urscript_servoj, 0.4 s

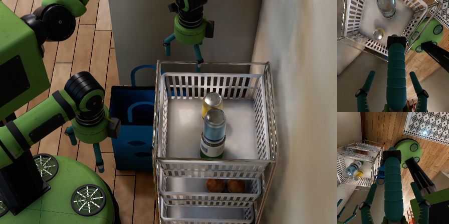R joints 112 2 -86 84 -69 97 -96, 406 78 1110, 0 0 -100, 0 -100 0, 102. L joints 40 112 -39 114 107 -86 21, 303 479 1030, -1 -1 -100, 20 -98 1, 102. Torso joints 723. Camera 1012 -252 2240, -42 38 -83, 68 73 -1
servoj([1.9514, 0.0288, -1.4979, 1.4574, -1.2002, 1.6896, -1.6772]) # right
rq_move(0) # right
servoj([0.7008, 1.9569, -0.6814, 1.9936, 1.8699, -1.5065, 0.3684]) # left
rq_move(0) # left
set_torso([0.723])

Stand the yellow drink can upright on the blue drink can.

servoj([1.9513, 0.0280, -1.4982, 1.4562, -1.1999, 1.6903, -1.6775]) # right
servoj([0.5981, 1.8202, -0.8559, 1.7890, 1.7232, -1.2927, 0.4430]) # left
